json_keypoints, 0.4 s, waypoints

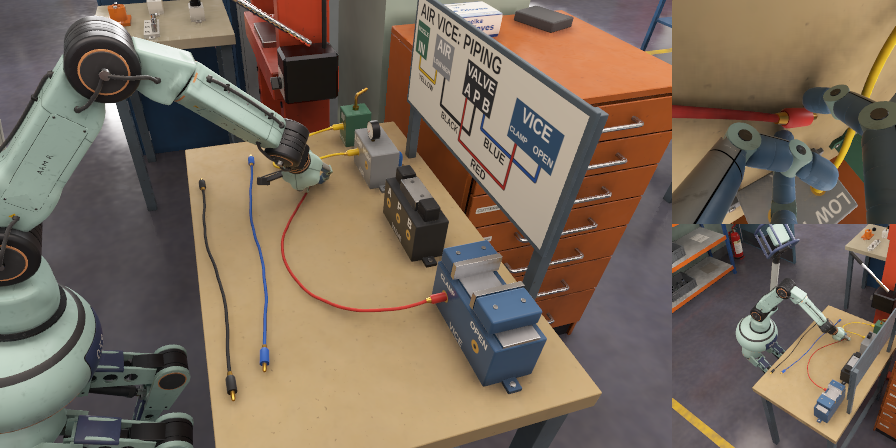R 559 190 10, 29 53 -80, 39 69 60, 36, tips 0 28 102, 22 12 146, -22 12 146. Base. Camera 342 -771 711, 22 73 -64, 96 -28 1
{"arm": {"points": [523.6, 126.9, 105.2, 547.8, 171.0, -7.3, 569.6, 209.7, 26.4], "thumb": [0.0, 28.0, 102.3], "index": [21.7, 12.1, 146.4], "middle": [-21.7, 12.1, 146.2]}, "base": [0.0, 0.0, 0.000]}

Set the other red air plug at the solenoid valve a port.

{"arm": {"points": [523.4, 127.2, 104.7, 550.8, 177.1, -2.7, 566.1, 204.1, 20.8], "index": [7.7, 5.1, 141.4], "middle": [-8.7, 5.1, 141.2]}, "base": [-0.1, 0.0, 0.000]}
